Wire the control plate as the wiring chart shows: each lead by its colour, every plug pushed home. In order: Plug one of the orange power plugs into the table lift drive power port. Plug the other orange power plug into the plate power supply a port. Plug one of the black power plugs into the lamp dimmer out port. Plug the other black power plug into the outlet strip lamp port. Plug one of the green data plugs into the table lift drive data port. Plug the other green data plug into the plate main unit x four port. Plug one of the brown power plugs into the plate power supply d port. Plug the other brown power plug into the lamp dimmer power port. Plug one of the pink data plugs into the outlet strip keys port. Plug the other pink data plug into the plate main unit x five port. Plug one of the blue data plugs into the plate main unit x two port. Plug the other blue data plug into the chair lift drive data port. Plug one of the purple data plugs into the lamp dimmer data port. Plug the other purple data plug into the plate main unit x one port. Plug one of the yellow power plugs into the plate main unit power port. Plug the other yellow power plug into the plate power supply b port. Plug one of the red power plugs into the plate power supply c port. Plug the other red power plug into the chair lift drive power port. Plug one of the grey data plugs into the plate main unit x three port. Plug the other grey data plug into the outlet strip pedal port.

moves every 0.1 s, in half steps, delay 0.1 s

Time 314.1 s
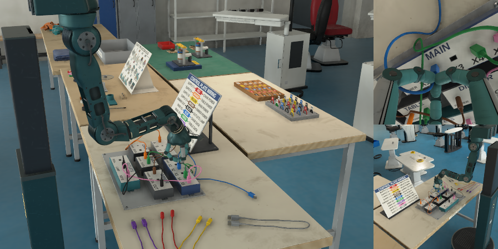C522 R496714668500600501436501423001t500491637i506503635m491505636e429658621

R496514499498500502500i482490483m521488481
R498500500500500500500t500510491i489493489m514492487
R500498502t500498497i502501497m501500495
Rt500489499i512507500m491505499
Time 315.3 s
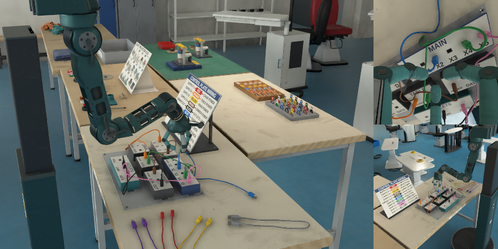C522 R497699668501600500437501422028t500478636i519511637m481511637e430658621

R583456467481490490500
R600460459476488489500
R609460452474490487500
R611460450476490487500
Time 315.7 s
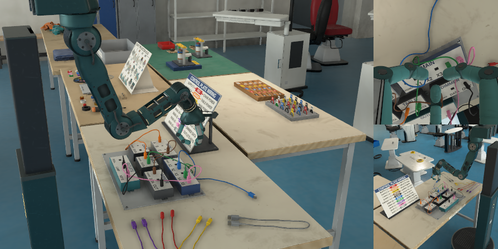C522 R515689661509599486442494419028t500478637i519511637m481511637e442655626

R610460448476490487500
R608458446476490487500
R608458446476490489500
R608458446478488489500
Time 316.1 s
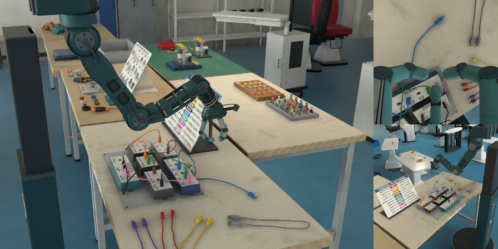C522 R539681649519594471447484417028t500478637i519511637m481511637e458648630

R604458446478488487500
R598460445478490487500
R585464453481490490500
R568468461485492492500
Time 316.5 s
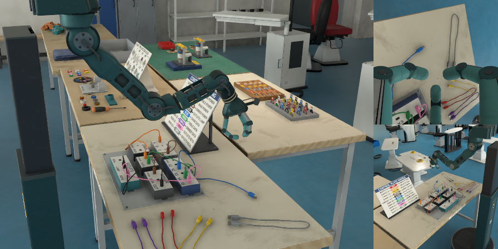C522 R560672637529586458452475416028t500478637i519511637m481511637e473638630

R537480477
R513494492498498496500
hold
hold
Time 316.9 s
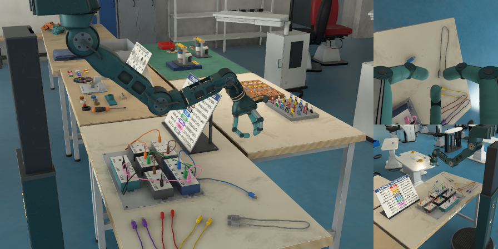C522 R568669633533583455454472416028t500478637i519511637m481511637e479632629

hold
hold
R500504500
R498512500e500512500
R498526500e500526500
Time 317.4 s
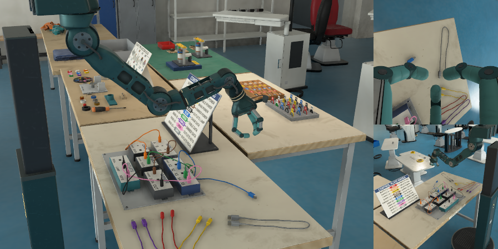C522 R568669633533583455454472416028t500478637i519511637m481511637e478633629

R498540500e500538500
R500550500e500542500
R500552500e500542500
R500542500e500540500
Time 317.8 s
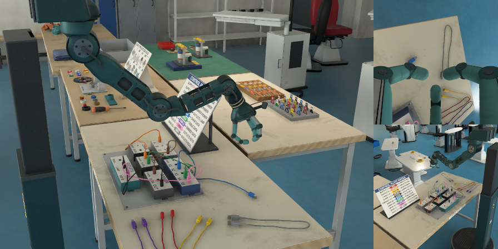C522 R567677633533583455454472416028t500478637i519511637m481511637e478640629

R500538500e502538500
R500536500e502538500
R500538500e502540500
R500538500e502542500
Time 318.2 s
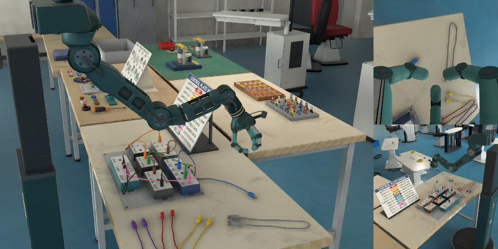C522 R567686633533583455454472416028t500478637i519511637m481511637e478648629

R500542500e500542500
R500542500e500540500
R500540500e500540500
R500540500e502540500
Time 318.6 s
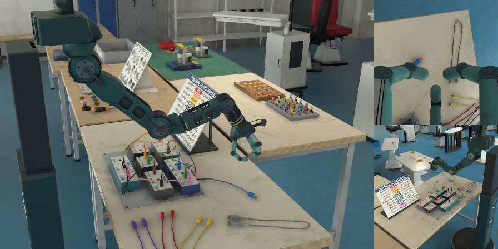C522 R567694633533583455454472416028t500478637i519511637m481511637e478657629

R500538500e502540500
R500532500e502538500
R500520500e504532501
hold
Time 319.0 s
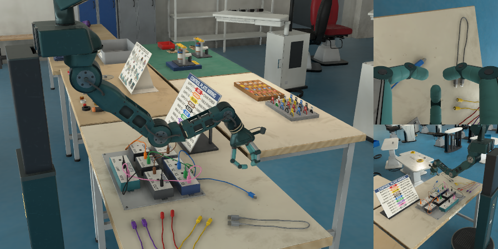C522 R567702633533583455454472416028t500478637i519511637m481511637e478665629

hold
hold
hold
hold
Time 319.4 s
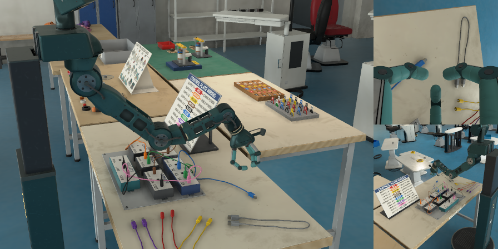C522 R568703633533583455454472416028t500478637i519511637m481511637e478667629

R500526502
R502552502
R502574500
R500582500
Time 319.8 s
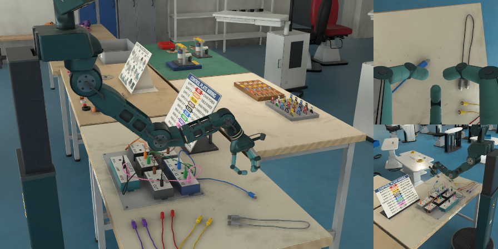C522 R568710633533583454454472416028t500478637i519511637m481511637e478668629

R498578500
R498562500
R498534500
R500512500
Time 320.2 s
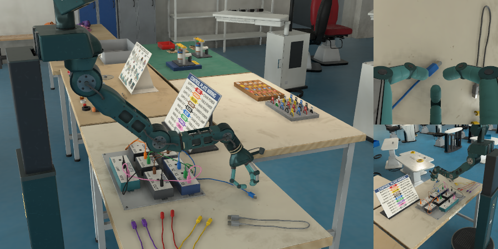C522 R568724633533583454454472416028t500478637i519511637m481511637e477669629

R500502500
R500500500
R500502500
R500514500
R500526498500498502500
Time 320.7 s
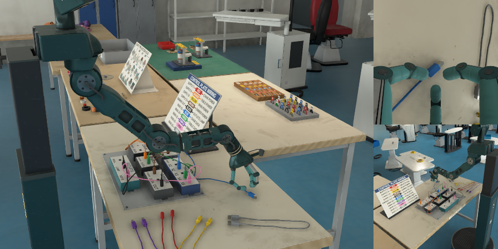C522 R568725633533583455454472416028t500478637i519511637m481511637e476669629

R500528498
R502520500
R500518500
R500516500t500503500i498499500m503498500
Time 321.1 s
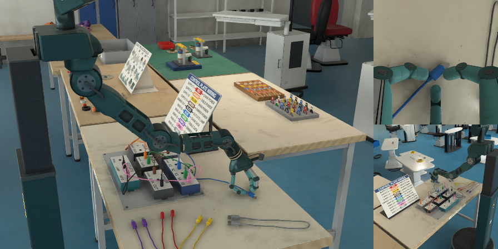C522 R568730633532583455455472415028t500478637i519511637m481511637e477668629

R498512500t500505500i496497500m505497500
hold
Rt500504500i496497500m504497500
Rt500504500i495497500m504497500
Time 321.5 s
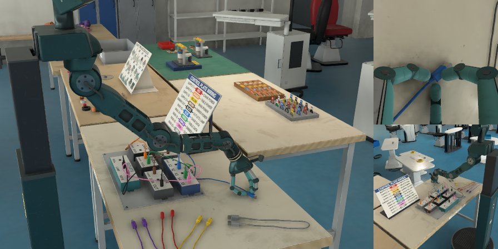C522 R567732633533583455455472415020t500482636i516509637m484509637e478668629

R500508498m504498500
Rt500504500i499500500m504498500
Rt500504500m501500500
Rt500504500
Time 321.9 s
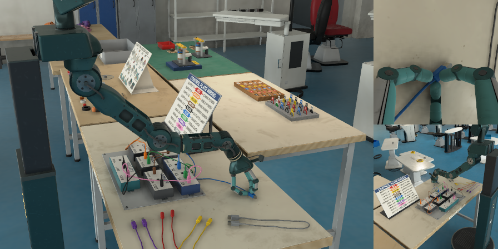C522 R568732633533583455455472415012t500487637i514508637m488507637e478668629

Rt500501499i497498498m503498498
Rt500502497i494497496m505497496
R500508498i494497497
Ri496498498
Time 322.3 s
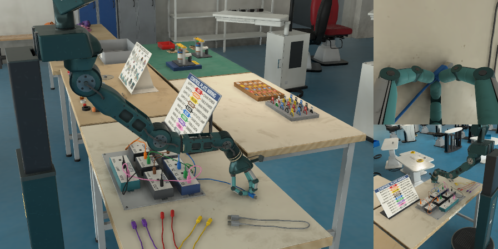C522 R568732633533583455455472415009t500488636i512507635m489507636e478668629

R500510498t500501499i498499500
R500512498m504498498
hold
R500514498
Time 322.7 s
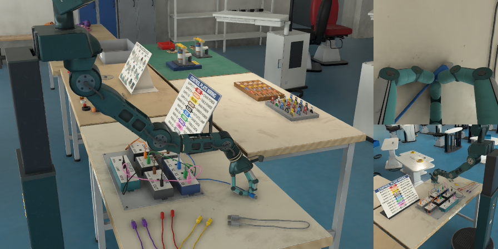C522 R568732633533583455455472415008t500488635i511506634m489506636e478668629

Ri499499501
R500516498
hold
R500514498
R500508498
R500500498
